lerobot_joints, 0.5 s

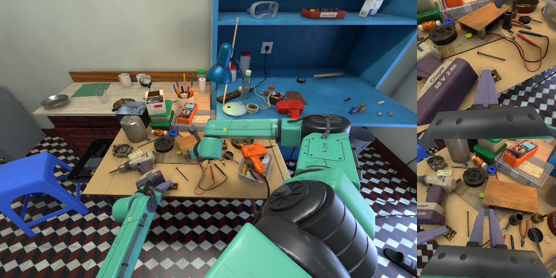R joints 34 82 -53 107 -143 44 61, 506 -357 121, 69 -17 -70, -24 -97 0, 10. L joints 31 -10 -55 59 44 -35 150, 501 -218 31, 30 -75 -59, -93 -38 0, 0. Torso joints 678. Camera 109 -61 655, 51 -52 -68, -71 -70 0
{"right_j1.pos": 34.3, "right_j2.pos": 81.7, "right_j3.pos": -53.2, "right_j4.pos": 107.2, "right_j5.pos": -142.5, "right_j6.pos": 43.9, "right_j7.pos": 60.5, "right_grip.pos": 13, "left_j1.pos": 31.0, "left_j2.pos": -9.9, "left_j3.pos": -55.1, "left_j4.pos": 58.6, "left_j5.pos": 43.5, "left_j6.pos": -34.8, "left_j7.pos": 150.1, "left_grip.pos": 0, "t1.pos": 677.5}

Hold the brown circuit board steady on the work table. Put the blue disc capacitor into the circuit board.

{"right_j1.pos": 30.6, "right_j2.pos": 89.9, "right_j3.pos": -57.3, "right_j4.pos": 106.9, "right_j5.pos": -120.3, "right_j6.pos": 21.8, "right_j7.pos": 28.6, "right_grip.pos": 0, "left_j1.pos": 31.2, "left_j2.pos": -10.1, "left_j3.pos": -55.2, "left_j4.pos": 57.7, "left_j5.pos": 43.6, "left_j6.pos": -34.9, "left_j7.pos": 150.1, "left_grip.pos": 1, "t1.pos": 677.2}
